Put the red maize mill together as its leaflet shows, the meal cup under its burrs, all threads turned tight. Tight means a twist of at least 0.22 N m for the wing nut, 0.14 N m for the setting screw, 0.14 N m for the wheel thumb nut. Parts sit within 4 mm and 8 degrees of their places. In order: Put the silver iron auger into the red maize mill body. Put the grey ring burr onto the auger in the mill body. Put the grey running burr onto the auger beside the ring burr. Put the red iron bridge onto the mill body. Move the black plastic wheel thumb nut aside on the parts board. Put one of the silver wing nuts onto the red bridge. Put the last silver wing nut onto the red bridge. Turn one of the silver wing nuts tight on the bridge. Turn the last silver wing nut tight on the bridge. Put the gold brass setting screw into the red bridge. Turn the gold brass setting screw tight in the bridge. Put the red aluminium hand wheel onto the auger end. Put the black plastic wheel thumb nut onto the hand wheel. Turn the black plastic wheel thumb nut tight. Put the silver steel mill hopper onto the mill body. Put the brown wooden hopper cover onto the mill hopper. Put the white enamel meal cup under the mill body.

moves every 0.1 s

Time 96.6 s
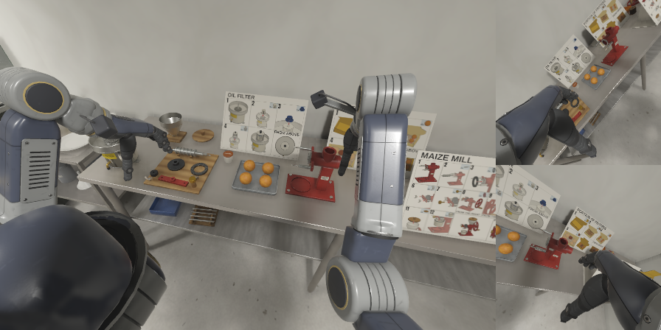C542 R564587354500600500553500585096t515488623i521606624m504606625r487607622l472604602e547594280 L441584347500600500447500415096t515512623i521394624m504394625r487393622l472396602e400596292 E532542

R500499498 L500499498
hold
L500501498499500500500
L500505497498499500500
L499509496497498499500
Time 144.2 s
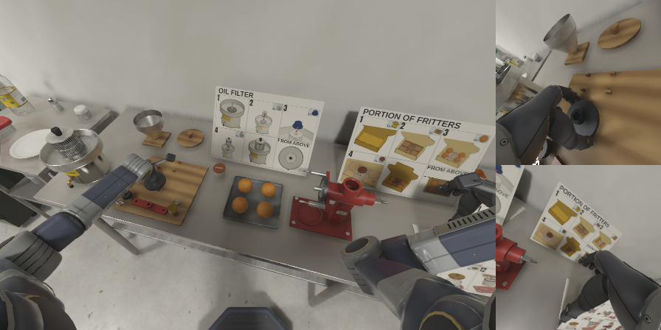C550 R620614311500600500543500590096t515488623i521606624m504606625r487607622l472604602e566622282 L408671374500600500550500414076t515497625i524407626m506406625r490460563l479460557e396603277 E500550

Lr500500497l501500498
Lr500500497l500500498
Lr500500497l500500498
hold
L500498499i498522499r500499498l500499498
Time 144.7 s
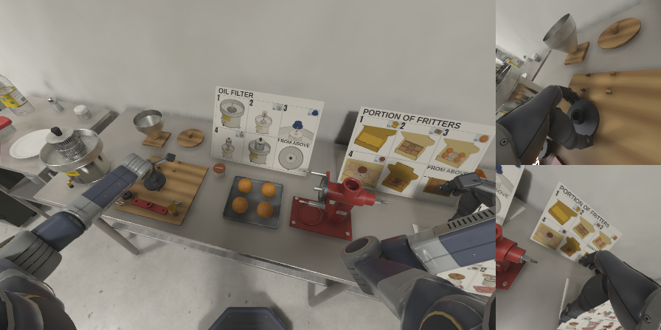C550 R620614311500600500543500590096t515488623i521606624m504606625r487607622l472604602e566622282 L408671374500600500550500413075t515497625i524407626m506406625r490460559l479460554e396603278 E500550

L500486499500500499500
L502471499500500497500
L513461497498500491500t503458493r500499498l500499498
L526460494496500486500e493487504
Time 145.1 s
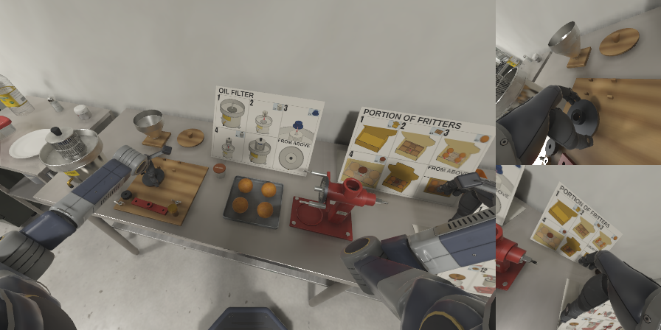C550 R620614311500600500543500590096t515488623i521606624m504606625r487607622l472604602e566622282 L410663374504600499550497414075t515497625i524408626m506407625r490459558l479459552e394600276 E500550

L537466492496500484500e497490506
L545474491496500483500r499498499e502497506
L549481490495500482500e505502506
L549485489495500483500e507505506
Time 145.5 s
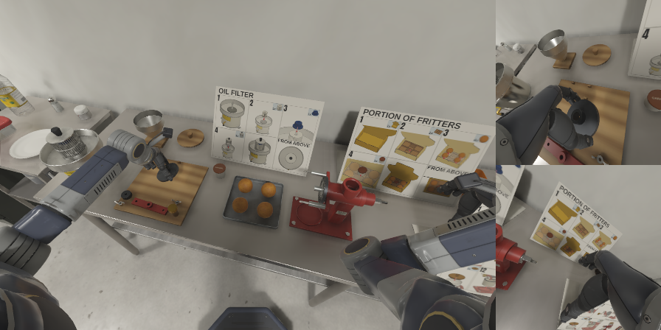C550 R620614311500600500543500590096t515488623i521606624m504606625r487607622l472604602e566622282 L430650370531595492547477415075t516497625i524407625m506407625r490457556l478458551e394599278 E500550

L549487488495500483500e509507505
L549488488496500483500e510508505
L548489488496500483500e510509504
L549490487495501483500e512511504
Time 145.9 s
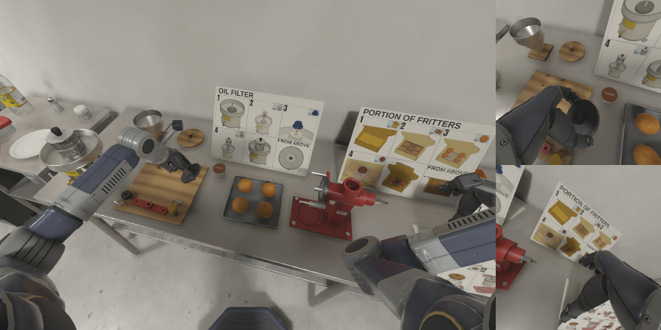C550 R620614311500600500543500590096t515488623i521606624m504606625r487607622l472604602e566622282 L453645364554583486539461417075t515497625i524407625m506406625r490457556l478458551e398602280 E500550

L549490487496500482500e513512503
L549491487496500482500e514512502
L549491487496500483500e515512502
L549491486496500483500e516513502
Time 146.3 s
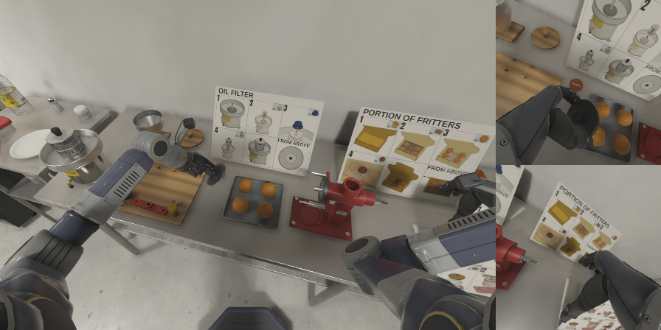C550 R620614311500600500543500590096t515488623i521606624m504606625r487607622l472604602e566622282 L475641359574565481526446420075t515497625i524407625m506406625r490457556l478458551e404608280 E500550

L549492486496500483500e517514501
L550493486495500483500e519514501
L550493487495500483500e520514501
L550494487496500483500e521514500
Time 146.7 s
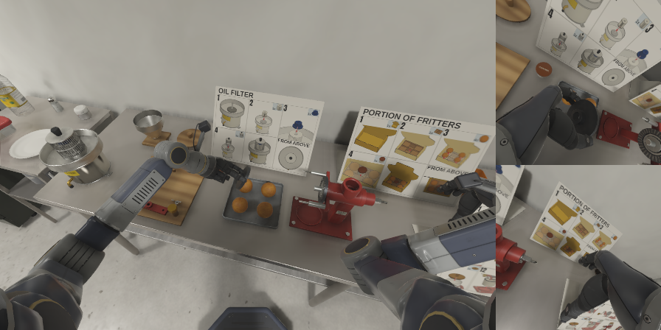C550 R620614311500600500543500590096t515488623i521606624m504606625r487607622l472604602e566622282 L498637353587543477511436424075t515497625i524407625m506406625r490457556l478458551e412614280 E500550

L550496487496500483500e522514499
L550496487496500483500e523513499
L550497487496500483500e524512499
L550498487496500483500e525510499
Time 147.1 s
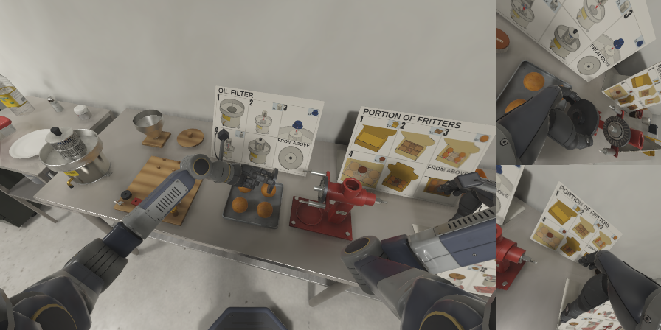C550 R620614311500600500543500590096t515488623i521606624m504606625r487607622l472604602e566622282 L521635348595517474493430429075t515497625i524407625m506406625r490457556l478458551e422620280 E500550

L549500487497499486500e524508501
L546500487498499489500e522505504
L536499489499500494500
L525498493
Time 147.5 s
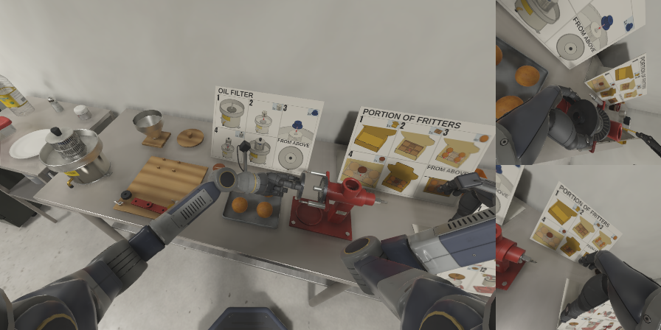C550 R620614311500600500543500590096t515488623i521606624m504606625r487607622l472604602e566622282 L539634343597501474482429432075t515497625i524407625m506406625r490457556l478458551e431622281 E500550

L512498496
hold
hold
hold
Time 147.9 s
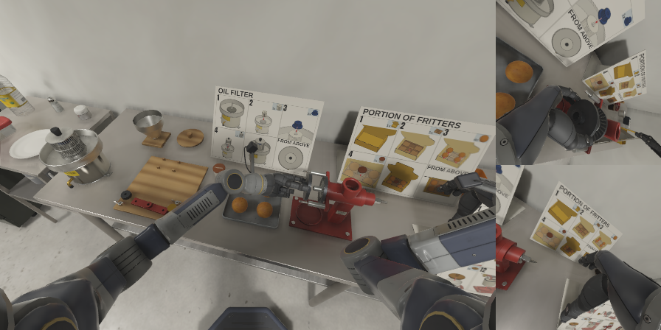C550 R620614311500600500543500590096t515488623i521606624m504606625r487607622l472604602e566622282 L544634342597501474482429432075t515497625i524407625m506406625r490457556l478458551e432622282 E500550

hold
hold
L498499499
hold
Lt505459493
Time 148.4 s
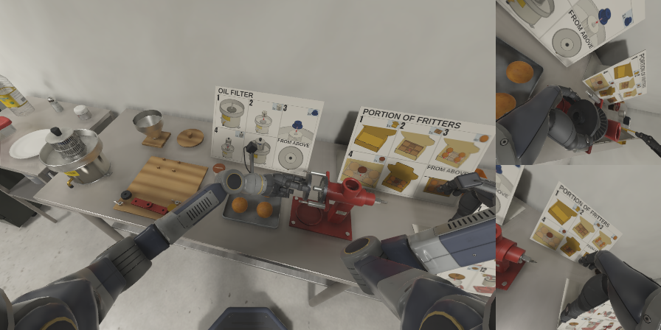C550 R620614311500600500543500590096t515488623i521606624m504606625r487607622l472604602e566622282 L544635342597501474482429432075t515497625i524407625m506406625r490457556l478458551e432622282 E500550

hold
hold
L506496496
L512494494
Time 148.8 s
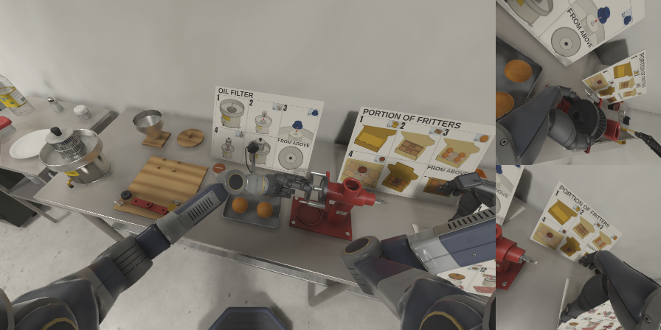C550 R620614311500600500543500590096t515488623i521606624m504606625r487607622l472604602e566622282 L545634342597501474482429432075t516497625i524407625m506406625r490457556l478458551e433622282 E500550

L514495494500500499500
L512498495
L513498494
L511497495
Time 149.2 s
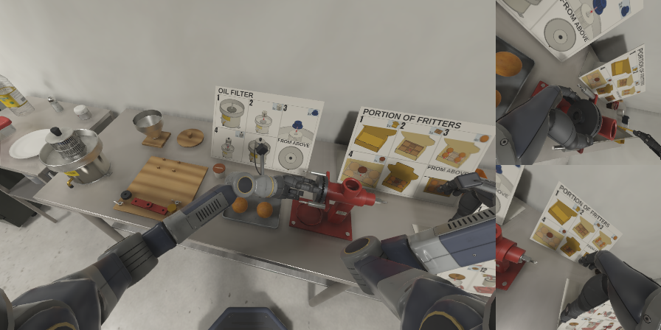C550 R620614311500600500543500590096t515488623i521606624m504606625r487607622l472604602e566622282 L551634339597500474482429432075t516496625i524406625m506406625r490457556l478458551e436622284 E500550

L506497497t503460494i498524500
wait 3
L500499498500500500500t503470497i498518500m501517498
Lt501490500i499506501m500506500
Lt500501500i500499500m500499500
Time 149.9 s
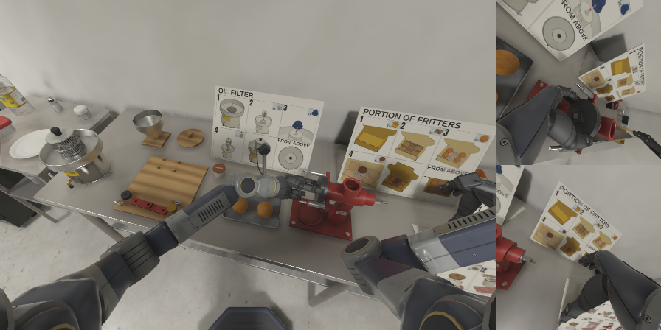C550 R620614311500600500543500590096t515488623i521606624m504606625r487607622l472604602e566622282 L552634339597500474482429432076t515496625i523406625m506405625r490457556l478458551e437621285 E500550

Lt500502500i500498500m500498500
Lt501503500i500497500m500498500
Lt501504500i500497500m500497500
Lt500509500i500494500m501494501r500502504l500501504
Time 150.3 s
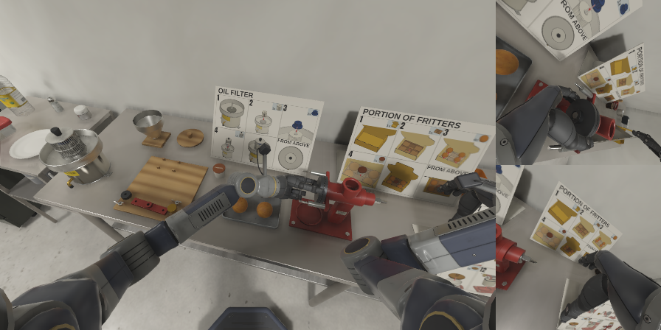C550 R620614311500600500543500590096t515488623i521606624m504606625r487607622l472604602e566622282 L553633339597500474482429432084t515500624i523401625m505401625r490457556l478458551e437621285 E500550

L499500498t500507500i500497500m501494500r500501504l500501503
Lt500503500i500501500m501499500r500502507l501502505
Li500503500m500504500l500500503
Lr500500503l500500503
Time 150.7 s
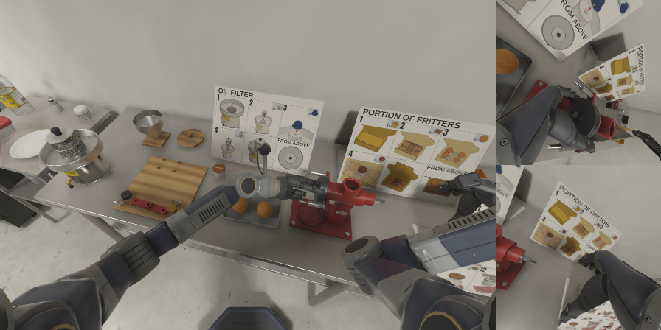C550 R620614311500600500543500590096t515488623i521606624m504606625r487607622l472604602e566622282 L553633339597500474482429432093t515507625i523400625m506398625r490460563l478460556e437621285 E500550

Lr500500502
Lr500500502l501500502
L497499500
L486499503r500500502
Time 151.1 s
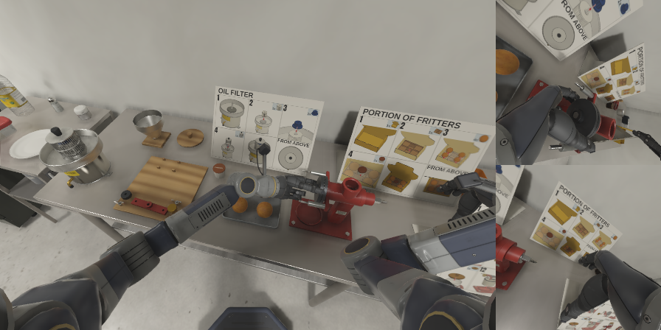C550 R620614311500600500543500590096t515488623i521606624m504606625r487607622l472604602e565622282 L552633339597500474482429432091t515506625i523400625m506400625r490460565l479460558e436621285 E500550

L473499506501500501500t500497500i501505500m500504500r500500501l500501501e486501494
L462500506504503505500t500489500i501513500m500512500e480499494
L455502504507505509500i500512500m500512500e477497495
L452504503509507511500t500491500i500512500m500512500e476496494
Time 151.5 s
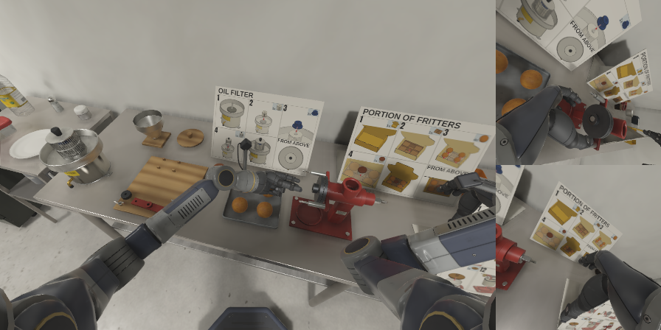C550 R620614311500600500543500590096t515488623i521606624m504606625r487607622l472604602e566622282 L535635342595511470485433427069t515496625i524413625m506412625r490460566l478461559e429621282 E500550

L450505502511508513500t500490500i500512500m500512500e476495494
L450505501511508513500t500490500i500506500m500511500e476494493
L450506500511508514500t500491500i500505500m500505500e476494493
L450506500511508514500t500500499i500503500m500502500e477493493
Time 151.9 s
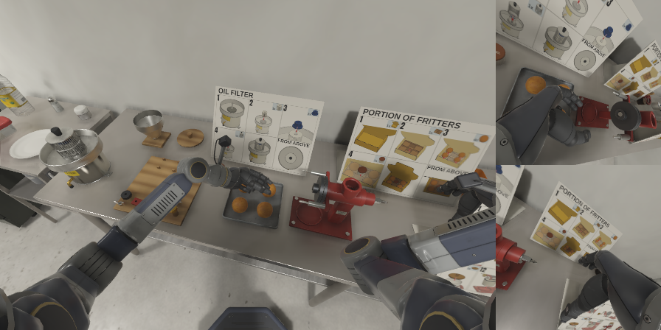C550 R620614311500600500543500590096t515488623i521606624m504606625r487607622l472604602e566622282 L513638343587535464489443419047t515485625i524423625m506423626r490460566l478461559e418619278 E500550

L450506500511508514500t501488498i499510499m500508498r500500498l501500499e478493492
L449505500511508514500t500500499i500501500m500501500r501500500l501500500e478492491
L450506499511508514500t501485498i499506499m500507498r500500499l501500499e479491491
L450505500511507513500t499502501i500496501m500497501r500500501l500500501e480491491
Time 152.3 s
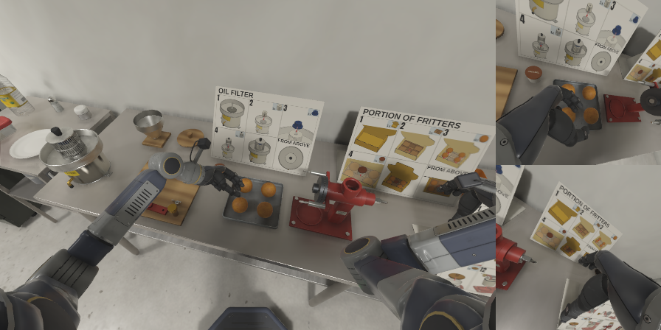C550 R620614311500600500543500590096t515488623i521606624m504606625r487607622l472604602e566622282 L490642343573557463490455411032t516476623i523429625m506429624r490460565l479461559e409616274 E500550

L451504500511507513500e481491490
L451504501511508514500t499506501i501496500e481490490
L451503501510508514500e482490490
L451503501510507513500e483491488
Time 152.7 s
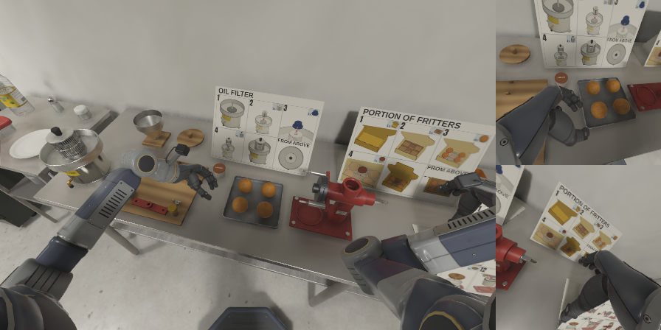C550 R620614311500600500543500590096t515488623i521606624m504606625r487607622l472604602e566622282 L468644344556576467488468406042t515482624i524425625m506425626r490460566l479461560e401613269 E500550

L451503501511507513500e484491486
L451503500511507513500e486492485
L451504500511507514500e487492485
L452505500511507514500e488493484
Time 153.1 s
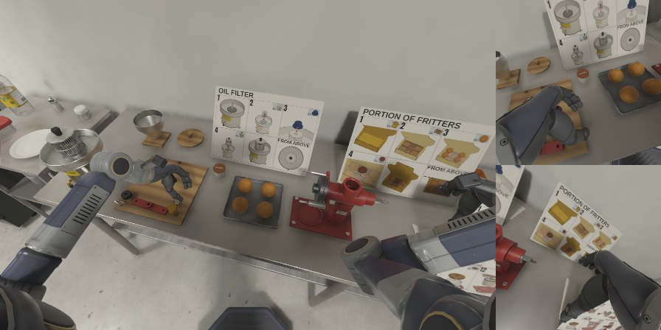C550 R620614311500600500543500590096t515488623i521606624m504606625r487607622l472604602e566622282 L445647346535591477483482403042t515482624i524425625m506425626r490460566l479461560e394609261 E500550

L452506500510507513500
L452508499510507513500
L452509499511507513500
L454513499511507513500e496499481
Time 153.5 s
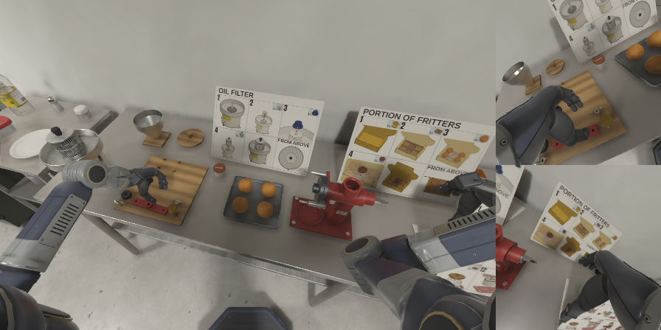C550 R620614311500600500543500590096t515488623i521606624m504606625r487607622l472604602e566622282 L423651346515598489475493403042t515482624i524425625m506425626r490460566l479461560e391608253 E500550

L459517498510507513500e498500482
L471519498508506511500e502503486
L483518498506504508500e504506490
L493511499504502504500e503504495
